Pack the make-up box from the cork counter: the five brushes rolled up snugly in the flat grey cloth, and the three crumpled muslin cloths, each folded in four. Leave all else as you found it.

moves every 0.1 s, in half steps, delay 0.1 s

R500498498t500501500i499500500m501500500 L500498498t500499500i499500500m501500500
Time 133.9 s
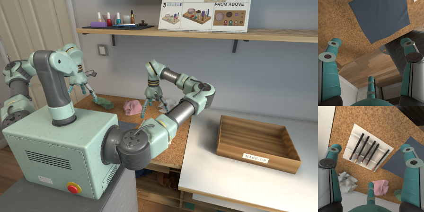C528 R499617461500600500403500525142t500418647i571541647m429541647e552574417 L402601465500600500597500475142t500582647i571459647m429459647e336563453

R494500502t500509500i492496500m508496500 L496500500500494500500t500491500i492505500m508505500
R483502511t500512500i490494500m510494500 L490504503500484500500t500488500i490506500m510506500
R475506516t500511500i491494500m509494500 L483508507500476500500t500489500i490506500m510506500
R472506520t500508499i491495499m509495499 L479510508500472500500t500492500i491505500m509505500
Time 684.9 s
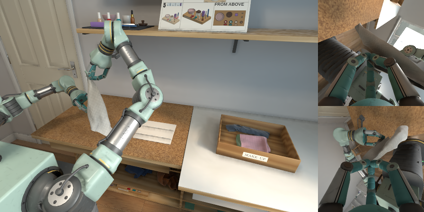C528 R432562439446581522533545417000t500490645i505503643m494504644e496565390 L418613450572544447568444547000t500504648i506496649m493494648e323601435

hold
hold
hold
hold
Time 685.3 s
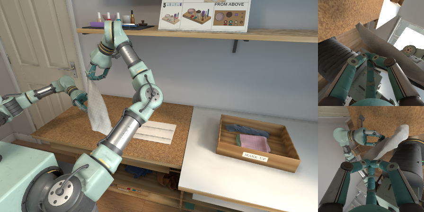C528 R432562439446581522533545417000t500490645i505503643m494504644e496565390 L418613450573544447568444547000t500505648i507496649m493494648e323601435

hold
hold
hold
R494498496498510502500 L497494508514500499500
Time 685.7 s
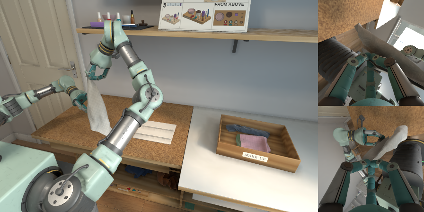C528 R432562439446581522533545417000t500490645i505503643m494504644e496565390 L418613450573544447568444547000t500504648i506496649m493494648e323601435

R486498495496518504500 L493488518526502498500
R478500494494524504500 L490484527536502497500
R476500494494526504500 L488482527540502497500
R476502496494528504500 L490482529540502497500
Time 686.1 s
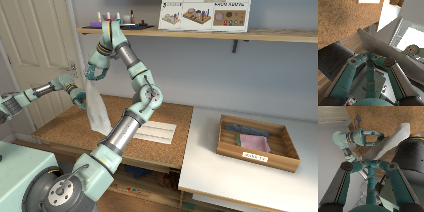C528 R430562439446581525525543413000t500490645i505503643m494504644e496566391 L417612453573549452568438540000t500505648i507497649m494495648e323598435

R476502496492528503500 L490480529540502497500
R476504496492526503500 L492482527540502497500
R476504496494526504500 L492480527540502495500
R474504496494526504500 L490480527540502495500i480510487
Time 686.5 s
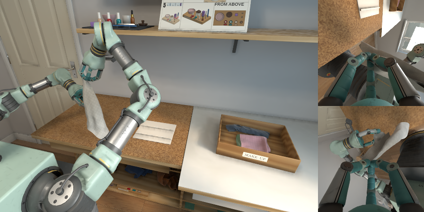C528 R426563439450581530508539408000t500490645i505503643m494504644e493566392 L415609459573559466567429521000t500505648i507497649m494495648e321593434

R474504496494526504500 L490478527540502495500
R474506496494526504500 L492478527538502497500
R474506496494528506500 L494478528538502497500
R472506496492530505500 L494478528538506503500
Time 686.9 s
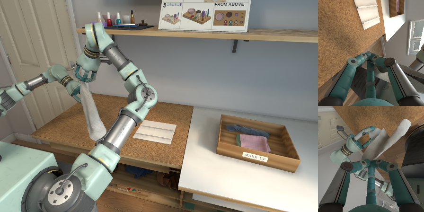C528 R421564438453581535492535407000t500490645i505503643m494504644e490567394 L413606465575563480565424502000t500504648i506496649m493494648e319590433

R472506496492530505500 L494476528538510507500
R470508496492532503500 L494474528537514513500
R468510496492532503500 L496470528537514513500
R468510496492532505500 L496470526537516515500
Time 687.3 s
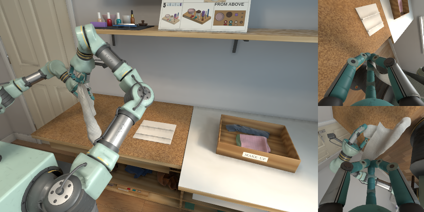C528 R416566439458582539474530408000t500490645i505503643m494504644e486566396 L412602471571570490567429481000t500504647i506496649m493494648e321584433

R468512496492532505500e467506518 L496468526537514515500
R466514497492532505500 L496468526535514515500
R466516497492532503500 L498468526535514513500
R468516500492532503500 L496470528535516513500
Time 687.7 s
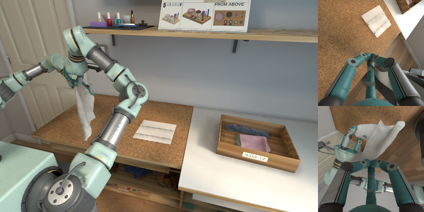C528 R411568438463583542458525413000t500490645i505503643m494504644e482566398 L411598476565576499570439463000t500504648i506496649m493494648e324578432

R468516502492532503500 L496472526537516513500
R470518504492532505500 L496472526537516515500
R469520506492532505500 L496474524537514515500
R469522506492532505500 L494476524531516518500
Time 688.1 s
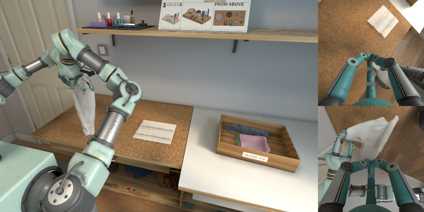C528 R405572439469584544441519422000t500490645i505503643m494505644e476566400 L410594481559580510570455445000t500504647i506496649m493494648e327572431

R469526508492532505500e467498508 L494478526527520520500
R471528508492534505500 L494478526522522524500
R471528510492534505500 L494480526522522526500
R471530512492534505500e467498506 L494480522522522526500
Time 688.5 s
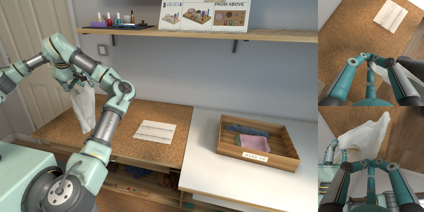C528 R399577441476586545424513436000t500490645i505503643m494505644e468566401 L408590487550585518566476429000t500504647i506496649m493494648e334565430

R471532512492532503500 L492480521522522526500
R471534514492532503500 L490482521522522524500
R473532514494530504500 L490482521522520524500
R481522511496522504500 L490486523522520526500
